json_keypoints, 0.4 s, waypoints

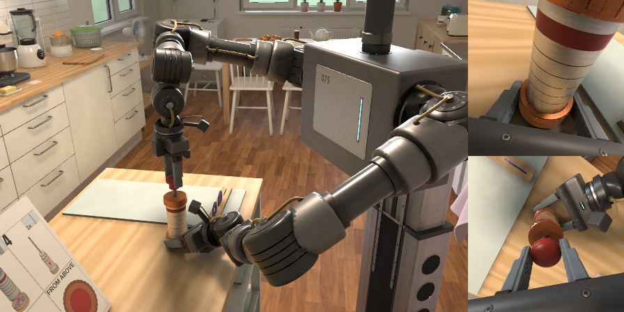R 490 -175 188, 0 -1 -100, -20 98 -1, 38. L 490 -176 17, 46 -78 -43, -86 -51 0, 65. Base. Camera 705 816 696, -33 -85 -41, -93 37 -2
{"right": {"points": [489.3, -174.5, 308.2, 495.5, -203.9, 188.4, 483.9, -146.7, 188.0]}, "left": {"points": [434.4, -82.3, 67.6, 453.3, -197.4, 16.5, 526.6, -153.9, 16.6]}, "base": [0.0, 0.0, 0.000]}

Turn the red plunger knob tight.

{"right": {"points": [489.5, -175.8, 306.0, 496.8, -211.5, 186.0, 482.9, -139.5, 186.1]}, "left": {"points": [434.2, -82.0, 68.1, 457.5, -194.8, 17.4, 522.2, -156.3, 17.4]}}
